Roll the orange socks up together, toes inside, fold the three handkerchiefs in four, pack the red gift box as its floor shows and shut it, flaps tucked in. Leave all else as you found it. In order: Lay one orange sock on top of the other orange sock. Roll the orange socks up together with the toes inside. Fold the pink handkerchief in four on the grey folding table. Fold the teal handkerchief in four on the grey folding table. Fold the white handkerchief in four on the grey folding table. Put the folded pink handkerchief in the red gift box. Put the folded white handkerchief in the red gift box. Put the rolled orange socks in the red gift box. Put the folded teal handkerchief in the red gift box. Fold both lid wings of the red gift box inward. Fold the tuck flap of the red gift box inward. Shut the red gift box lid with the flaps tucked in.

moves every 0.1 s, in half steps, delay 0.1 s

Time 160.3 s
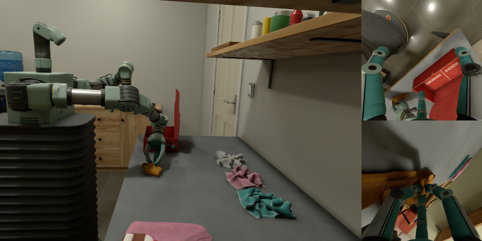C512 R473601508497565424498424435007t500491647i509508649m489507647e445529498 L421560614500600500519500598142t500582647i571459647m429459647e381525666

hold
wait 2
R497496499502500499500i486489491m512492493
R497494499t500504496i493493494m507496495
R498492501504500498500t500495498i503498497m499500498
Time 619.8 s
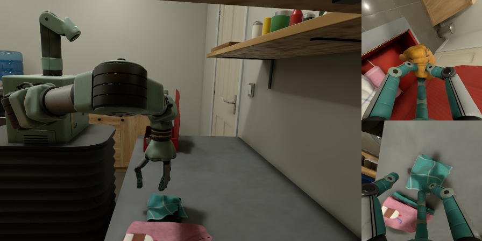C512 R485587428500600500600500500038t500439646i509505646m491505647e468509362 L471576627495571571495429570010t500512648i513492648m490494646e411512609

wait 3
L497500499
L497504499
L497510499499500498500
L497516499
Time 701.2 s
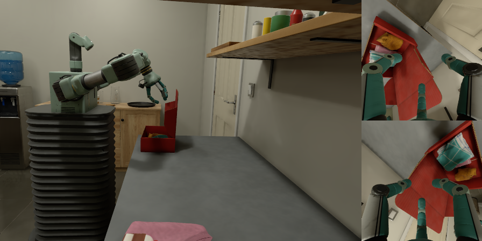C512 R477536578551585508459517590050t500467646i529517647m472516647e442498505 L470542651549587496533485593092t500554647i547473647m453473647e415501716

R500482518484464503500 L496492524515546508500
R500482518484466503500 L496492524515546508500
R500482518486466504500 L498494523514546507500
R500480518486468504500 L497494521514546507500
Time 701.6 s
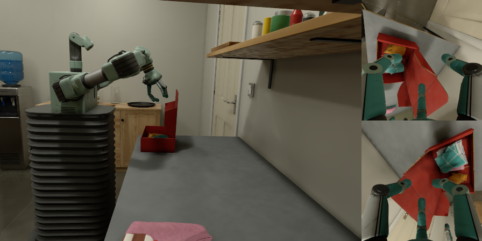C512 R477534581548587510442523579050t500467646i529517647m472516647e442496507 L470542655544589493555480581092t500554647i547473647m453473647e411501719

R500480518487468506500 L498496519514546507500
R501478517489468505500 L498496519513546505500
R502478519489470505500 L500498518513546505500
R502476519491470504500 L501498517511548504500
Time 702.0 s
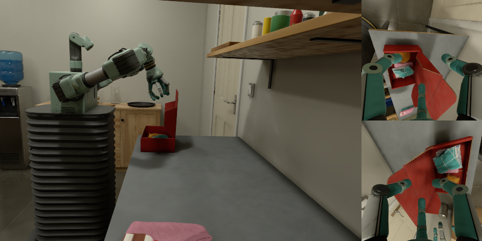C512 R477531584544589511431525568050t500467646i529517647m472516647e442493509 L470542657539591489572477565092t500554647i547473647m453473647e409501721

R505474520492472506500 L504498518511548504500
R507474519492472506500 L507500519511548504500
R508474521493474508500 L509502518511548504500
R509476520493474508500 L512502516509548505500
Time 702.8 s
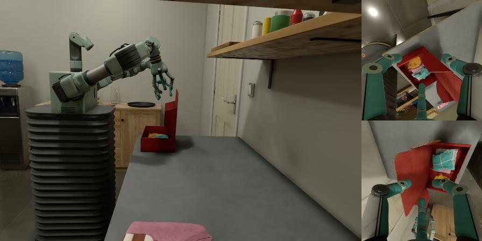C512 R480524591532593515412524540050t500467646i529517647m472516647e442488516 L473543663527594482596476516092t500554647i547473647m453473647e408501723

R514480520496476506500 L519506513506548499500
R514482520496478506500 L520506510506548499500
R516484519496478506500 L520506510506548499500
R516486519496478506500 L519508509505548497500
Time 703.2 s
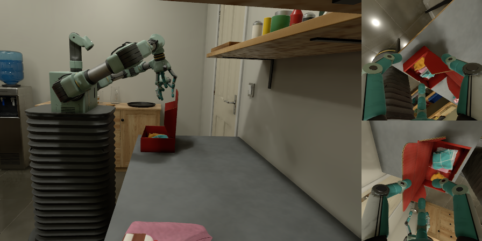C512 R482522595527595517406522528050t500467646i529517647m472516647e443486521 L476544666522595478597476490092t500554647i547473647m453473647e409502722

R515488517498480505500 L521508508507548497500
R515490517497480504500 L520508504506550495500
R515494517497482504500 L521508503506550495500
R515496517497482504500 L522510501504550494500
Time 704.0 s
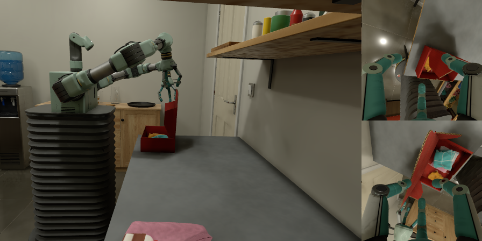C512 R488520601518597518402517508050t500467646i529517647m472516647e444484531 L484548668514596475577474442092t500554647i547473647m453473647e414503718

R519496513498486501500 L529516500505550491500
R519496513499488503500 L529518500503548492500
R519498513499488503500 L529518500503546492500
R519498511498490501500 L527516501503542492500
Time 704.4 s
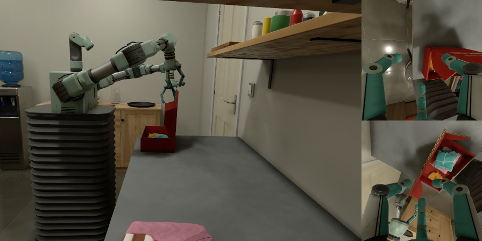C512 R491520604516597518401516500050t500467646i529517647m472516647e445484536 L488551668510596474558472423092t500554647i547473647m453473647e418504714

R516498510498492501500 L522512501503536492500
R511498506500494500500 L515508499501528493500
L508504498
R500498500 L504502498501508497500
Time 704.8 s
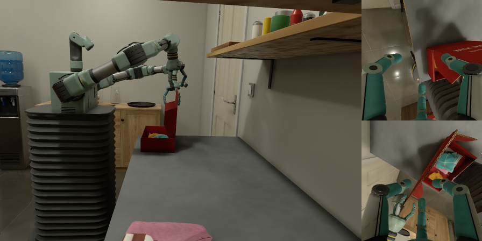C512 R494520605514597518401515496050t500467646i529517647m472516647e445484540 L492554668509596473542472414092t500554647i547473647m453473647e421505711

hold
L499498498
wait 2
L496496497
hold
R497498495 L496494495
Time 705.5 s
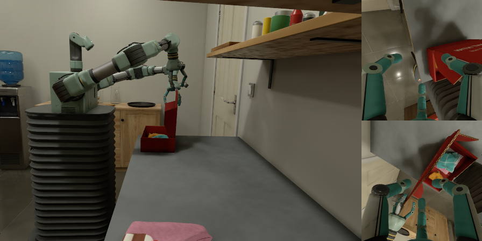C512 R494520606514597519401516495050t500467646i529517647m472516647e445484541 L493554668509596473540472413092t500554647i547473647m453473647e422505711

hold
hold
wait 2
R497502499498500501500t500504500i496497500m504498500
R498508501499500503500t500512500i489493500m511494500
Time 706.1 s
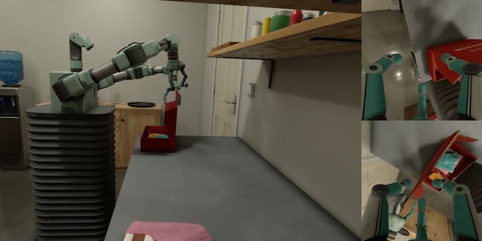C512 R494520605514597519401516495050t500467646i529517647m472516647e445484540 L492554668509596473540472413092t500554647i547473647m453473647e422505711

R499516503498500505500t500512500i489493500
R502522504497500508500i495497499m507496500
R503528505496502511500t500504499i494497498m505497498
R503534507494502511500t500503500i497498500m503498500
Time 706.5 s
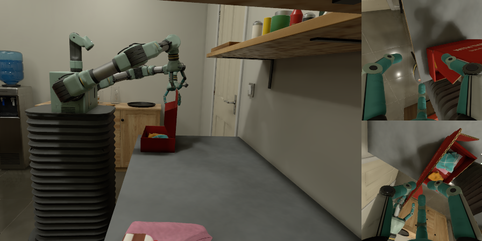C512 R494522606513598518401514495028t500478647i519511647m481511647e446485542 L492554668509596473540472413092t500554647i547473647m453473647e422505711

R503534507494502511500t500502499i496498499m503498499
R503532507496500511500t500505498i493496497m506496497
R503524505497500508500t500501500i498499500m501499500
R502520504499500507500t500503499i496498498m504498498
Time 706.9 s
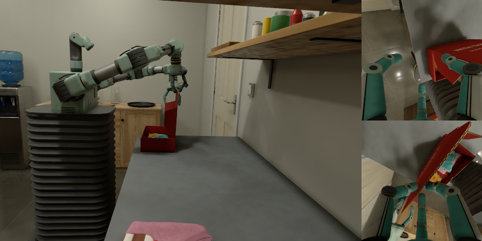C512 R495528607506599515400507496018t500482645i514508645m486508645e447488547 L492554668509596473540472413092t500554647i547473647m453473647e422505711

Rt500505498i494496497m506497497
R497506499t500499501i503502501m498502501
hold
Ri506503503
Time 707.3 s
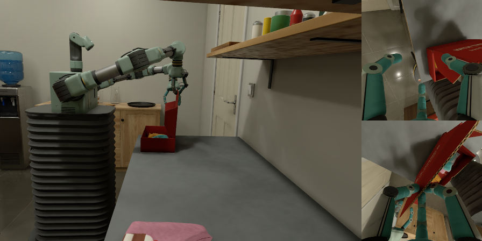C512 R496530608503599514400504496008t500486644i510506643m490506643e447489549 L492554668509596473540472413092t500554647i547473647m453473647e422505711

Rm497501502
hold
Rt500503500i497498500m502498500
Rt500504500i496498500m505497500
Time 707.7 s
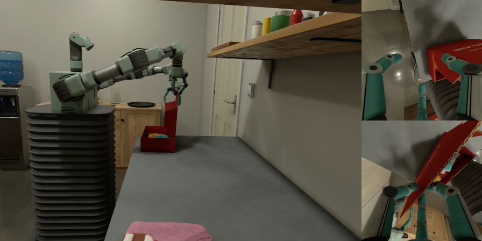C512 R496530608503599514400504496020t500483646i516509646m484509647e447489549 L492554668509596473540472413092t500554647i547473647m453473647e422505711

Rt500504500i496498500
Rt500504500i496498500m504498500
Rt500504500i496497500m505497500
Rt500504500i495497500m505497500
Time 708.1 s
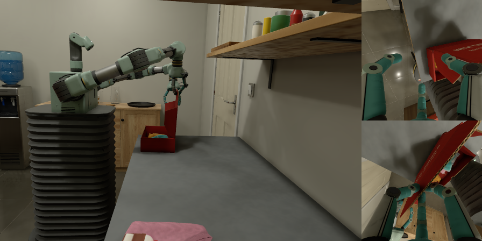C512 R496530608503599514400504496009t500488646i511507647m489506647e447489549 L492554668509596473540472413092t500554647i547473647m453473647e422505711

Ri495497500m505497500
Rt500499500i495497499m500500499
Rt500502499i497498498m503498498
Rt500506497i495496496m507495496
Rt500509496i490494494m511493494
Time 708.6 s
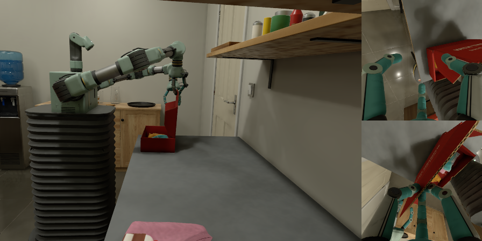C512 R496530608503599514400504496003t500489647i507505647m493505647e447489549 L492554668509596473540472413092t500554647i547473647m453473647e422505711

Rt500510495i489493493m512493493
hold
hold
Rm510493494
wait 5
R492498497498500496500
R488498497498500490500
R480500496499502483500
R474500497498502477500
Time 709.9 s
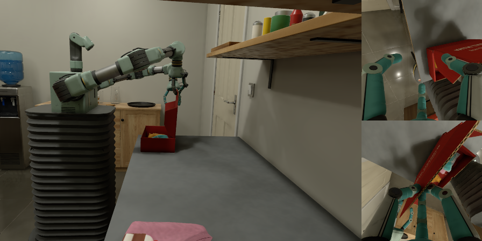C512 R496531608504599513400505496001t500490646i506504646m494504646e447489548 L492554668509596473540472413092t500554647i547473647m453473647e422505711

R471502496498502472500
R470504497499500470500
R470506497500500467500
R470508497499500465500m510493493
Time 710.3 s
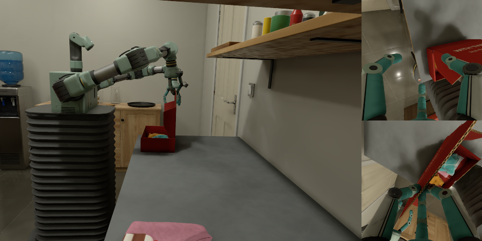C512 R492531608518598512402518496001t500489646i506504646m494504646e447488541 L492554668509596473540471413092t500554647i547473647m453473647e422505711

R470510497499500465500 L498498496
R472510498499502465500
R474512497499502465500
R474514497497502466500
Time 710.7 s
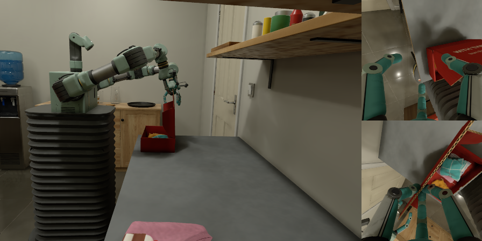C512 R489531608534593512406534496001t500489647i506504646m494504646e446488535 L492554668509596473540472413092t500554647i547473647m453473647e422505711

R474518497496502464500
R474520497495502465500
R475522499495504467500
R477524498495504467500
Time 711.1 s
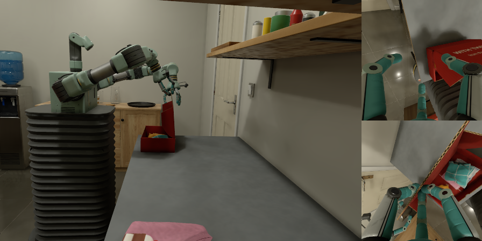C512 R485532608553584510416554497001t500487647i506504646m494503646e445486532 L492554668509596473540471413092t500554647i547473647m453473647e422505711

R479526497495504467500
R479526497497504466500
R479528497497504466500
R479530497495504467500
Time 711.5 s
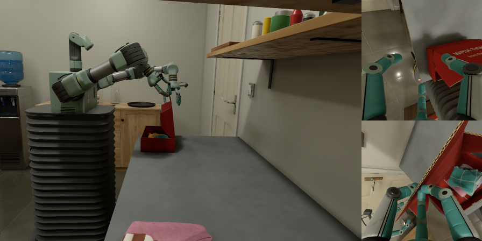C512 R482534608568573508427568497002t500486648i506503645m494503645e444484534 L492554668509596473540472413092t500554647i547473647m453473647e422505711

R481530498496504469500
R486530498495506471500e495488542
R489526496498504477500e491484542
R492522497498504481500e491484537
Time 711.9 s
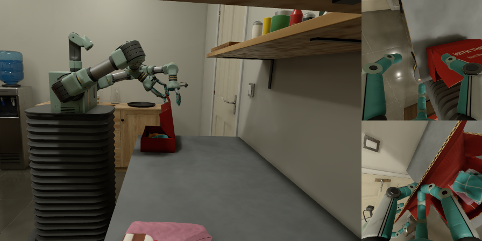C512 R479536608580560505440580498002t500485648i506503645m495502645e443482538 L492554668509596473540471413092t500554647i547473647m453473647e422505711

R496516495e495490527
hold
hold
hold
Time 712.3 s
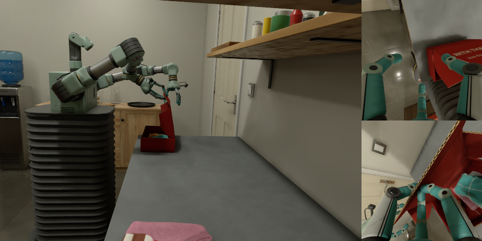C512 R478538608585553504447585498002t500485648i506502645m495502645e442478543 L492554668509596473540471413092t500554647i547473647m453473647e422505711

hold
R503510496
R500514496
R498518496498502501500e500500513
R496522495e497496517
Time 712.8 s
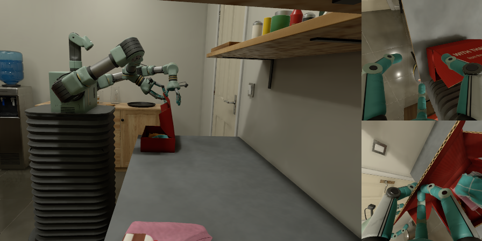C512 R478538608585553504447585498002t500485648i506502645m495502645e441478543 L492554668509596473540472413092t500554647i547473647m453473647e422505711

R498522496496502500500e496494520
R498522496e501502515
R502522495e505508511
R503522496
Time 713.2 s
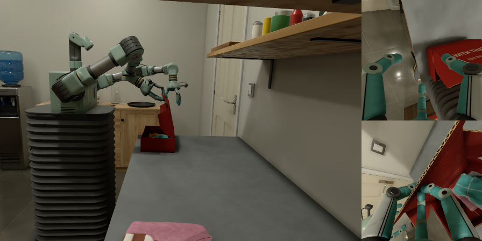C512 R477540608585552503448585498002t500485648i506502645m495502645e440477545 L492554668509596473540471413092t500554647i547473647m453473647e422505711

R505522496499502503500
R506524495
R506522495
R506524495499500503500
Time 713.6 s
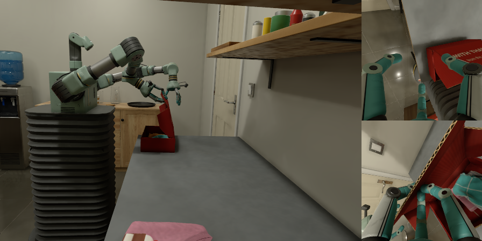C512 R477543608585553503447585498002t500485648i506502645m495502645e441477546 L492554668509596473540471413092t500554647i547473647m453473647e422505711

R506524495
R506524495499500503500
R507522497
R506518495499502503500
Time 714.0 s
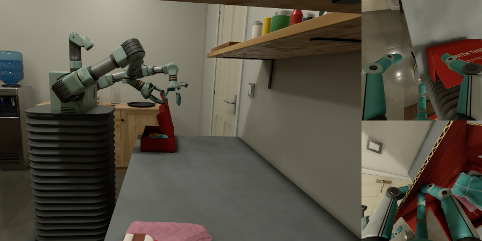C512 R478545608585553503447585497002t500485648i506502645m495502645e442479546 L492554668509596473540472413092t500554647i547473647m453473647e422505711

R505514496
hold
hold
hold
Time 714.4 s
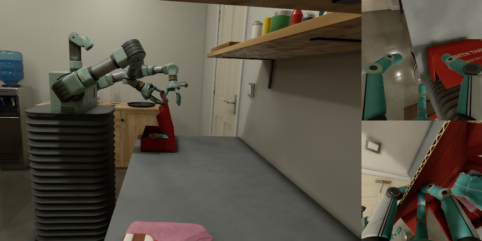C512 R478546608584553503447585498002t500485648i506502645m495502645e442480546 L492554668509596473540471413092t500554647i547473647m453473647e422505711

R499498498500500500500
hold
hold
hold
hold
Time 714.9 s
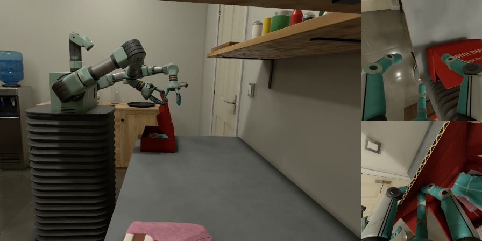C512 R478546608584554503446584498002t500486648i506503645m495503645e442480546 L492554668509596473540472413092t500554647i547473647m453473647e422505711

R496498497
Ri491495494
Ri492495494m509495494
R499498498m508494494
R496498497500500500500
Ri493495495
Rm507494495
hold
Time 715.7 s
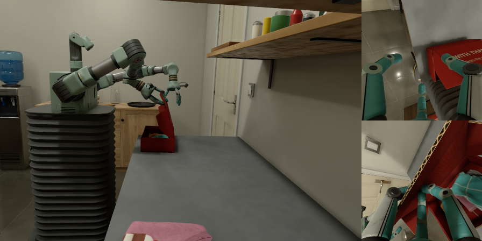C512 R478546608584554503446584498002t500487648i506503645m495503645e442480546 L492554668509596473540472413092t500554647i547473647m453473647e422505711

hold
Rt500507497i498497497m502497497
Rt500501500i503500500m497500500
Rt500499500i505501500m495501500
R499498498t500497500i506501501m494501501
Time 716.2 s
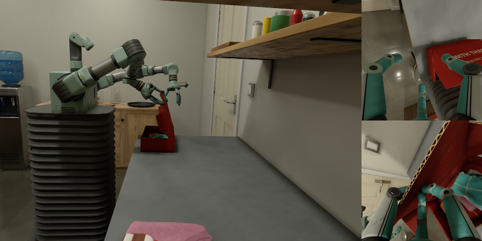C512 R478546608584554503446584498003t500486648i507504645m494504645e442480546 L492554668509596473540472413092t500554647i547473647m453473647e422505711

Rt500496499i505502500m495502500
Rt500496499
Ri502502500m498502500
Rt500498500i500501500m500501500
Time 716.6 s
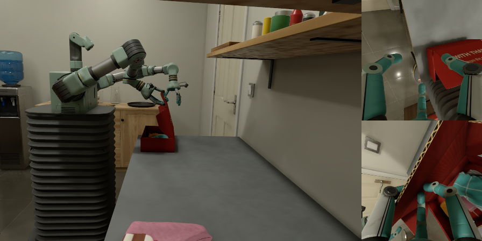C512 R478546608584554503446584498014t500482647i513506645m488505645e442480546 L492554668509596473540472413092t500554647i547473647m453473647e422505711

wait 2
R498498496
R497498495497502499500t500501500i499500500e496492506
R493490494m501500500e488482508
R487480495i499500500e482472509
R481468498t500501500e480470500
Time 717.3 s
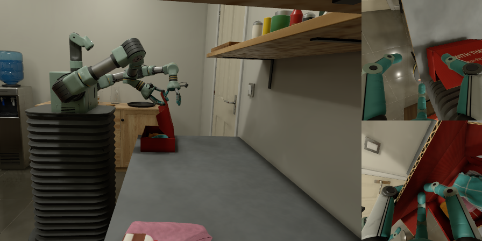C512 R478545607584554502446584497015t500480647i512507645m489507645e442479547 L492554668509596473540472413092t500554647i547473647m453473647e422505711

R477462498501500497500t500501500e481472498
R477462498e483476497
R479464497t500501500e484478494
R483470497
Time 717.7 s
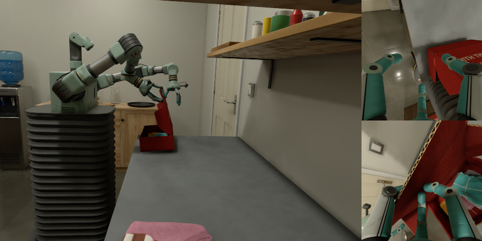C512 R475541607585553502447585497015t500480647i512507645m489506645e438474547 L492554668509596473540472413092t500554647i547473647m453473647e422505711

R486474498
hold
hold
hold
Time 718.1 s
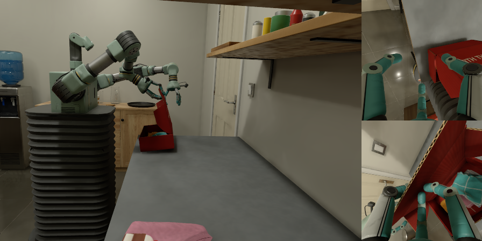C512 R473537607585553502447585497014t500481648i512507645m489506645e436471547 L492554668509596473540472413092t500554647i547473647m453473647e422505711

R496496497
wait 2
R499496498501500502500
R504496498502500504500
R508494498501498506500
R513494499501498511500
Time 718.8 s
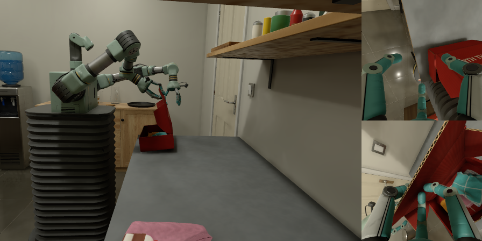C512 R473537607584554502446584497014t500481648i512507645m489506645e436471546 L492554668509596473540472413092t500554647i547473647m453473647e422505711

R514492498500498513500
R517490499501500517500
R517488499501500517500
R518488500500500520500
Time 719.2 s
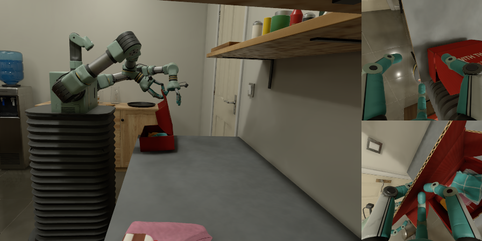C512 R475536608581558503442581497014t500481648i512507645m489506645e437472542 L492554668509596473540472413092t500554647i547473647m453473647e422505711

R518488500500500520500
R517486499499500522500
R517486499500500524500
R517484499500500524500
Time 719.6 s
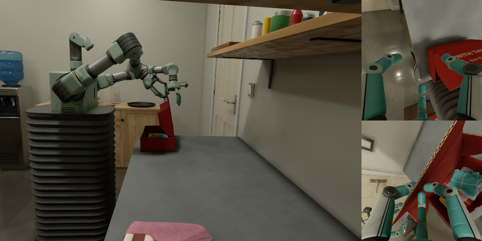C512 R479535608574567503433574497014t500481648i512507645m489506645e438474539 L492554668509596473540472413092t500554647i547473647m453473647e422505711

R517484499500500524500
R515484499500500524500
R514486498499500522500
R513486499499498521500
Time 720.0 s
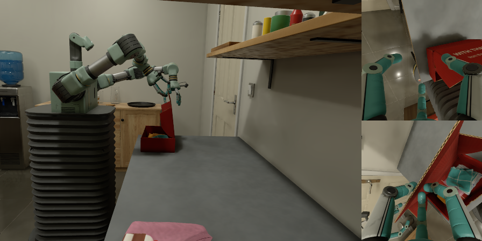C512 R481533608565576502424565497014t500481648i512507645m489506645e439475537 L492554668509596473540472413092t500554647i547473647m453473647e422505711

R508488498499498516500
R505490497500498513500
hold
hold
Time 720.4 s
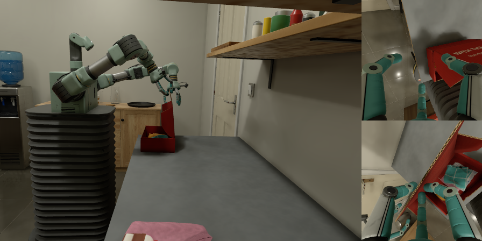C512 R483532608556583502417556496014t500481648i512507645m489506645e440476537 L492554668509596473540472413092t500554647i547473647m453473647e422505711

hold
hold
hold
Rt500507499i499500502m501499502
hold
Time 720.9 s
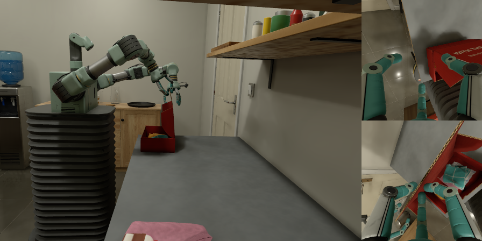C512 R483532608554584503416555496014t500481648i512507645m489506645e440476537 L492554668509596473540472413092t500554647i547473647m453473647e422505711

Rt500502499i498499501m502499501
Ri496498500m504498500
Ri496497500m504498500
Ri496497500m504498500
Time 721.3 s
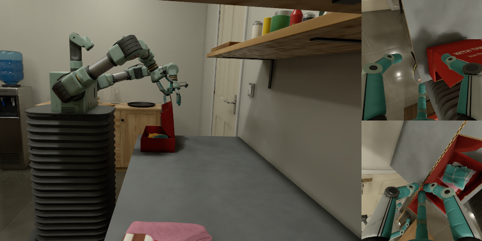C512 R483532608555584503416555496008t500484647i509506647m491505647e440476537 L492554668509596473540472413092t500554647i547473647m453473647e422505711

Ri496497500m504497500
Rt500502499i497499498m503498498
Rt500510496i488494493m511494493
Rt500518492i480489485m520489485
Rt500521488i475486479m525486479
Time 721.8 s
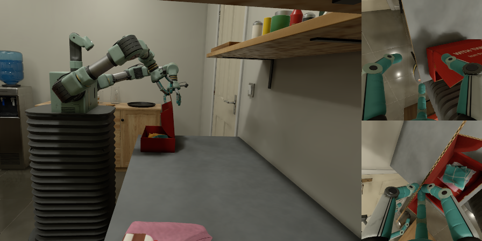C512 R483532608555584503416555496003t500485646i506503646m494503646e440476537 L492554668509596473540472413092t500554647i547473647m453473647e422505711

hold
Rt500520488i475486480m525486479
hold
hold
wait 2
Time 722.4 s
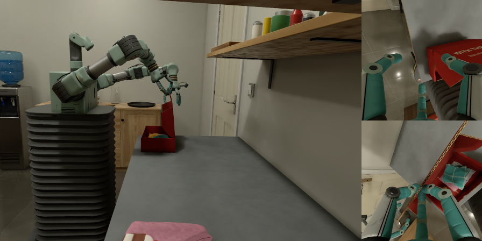C512 R483532608554584503416554496000t500488646i505503646m495503646e440476537 L492554668509596473540472413092t500554647i547473647m453473647e422505711

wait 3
R495498498502502495500
R493500499500502491500
R490502498501502484500
R488504497501500479500
R483506497501500475500
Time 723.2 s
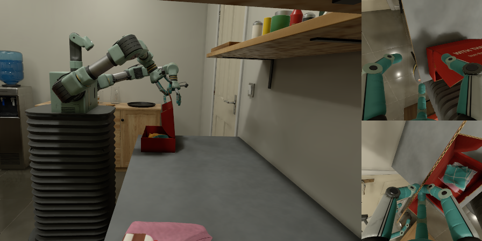C512 R483532608558581502419558497000t500487646i505503646m495503646e439476537 L492554668509596473540472413092t500554647i547473647m453473647e422505711

R481508498502500472500
R481512498502500471500
R481514498501500469500
R481516498501500469500
